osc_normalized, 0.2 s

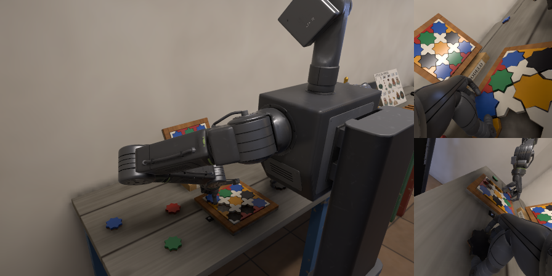R 307 -239 8, 0 0 -100, 15 99 0, 35, tips 13 7 93, 13 72 94, 6 37 62, -8 34 55, -18 33 50. L 387 60 26, 0 -5 -100, -91 42 -2, 28, tips 13 -12 91, 13 -67 91, 6 -38 53, -9 -35 47, -18 -35 43. Base. Camera -315 619 695, 73 -55 -41, -60 -80 0

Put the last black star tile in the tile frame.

[0.000, 0.000, 0.000, 0.000, 0.000, 0.000, 0.34, 0.001, 0.037, -0.017, 0.000, -0.031, -0.019, 0.000, 0.000, 0.000, 0.000, 0.000, 0.000, 0.000, 0.000, 0.000, 0.000, -0.002, -0.003, 0.000, 0.000, 0.000, 0.39, 0.003, 0.038, 0.007, -0.006, -0.047, 0.018, 0.000, 0.000, 0.000, 0.000, 0.000, 0.000, 0.000, 0.000, 0.000, 0.000, 0.000, 0.000]
